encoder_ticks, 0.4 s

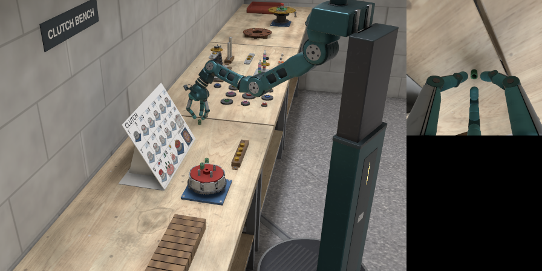R joints 0 46 55 33 -78 123, 651 59 897, -1 0 -100, -56 -83 0, 29, tips 0 -23 152, 20 11 152, -20 11 152. Torso joints 694. Base. Camera -763 1592 1905, 59 -65 -47, -75 -67 -2
2047,2568,2670,2425,1162,3453,29,0,-23,152,20,11,152,-20,11,152,694,0,0,2048

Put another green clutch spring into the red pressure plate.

2046,2566,2662,2425,1172,3447,27,0,-21,152,18,10,152,-18,10,152,694,0,0,2048
